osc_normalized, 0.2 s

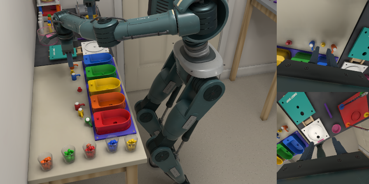R 355 -341 169, 0 0 -100, -30 -95 0, 60. L 489 -108 65, -1 -1 -100, -1 -100 1, 25. Base. Camera 456 1056 801, -18 -76 -63, -97 23 0

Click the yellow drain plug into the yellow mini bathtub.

[0.000, 0.000, 0.000, 0.000, 0.000, 0.000, -0.09, 0.008, -0.002, -0.010, 0.000, 0.000, 0.000, 0.55, 0.000, 0.000, 0.000]
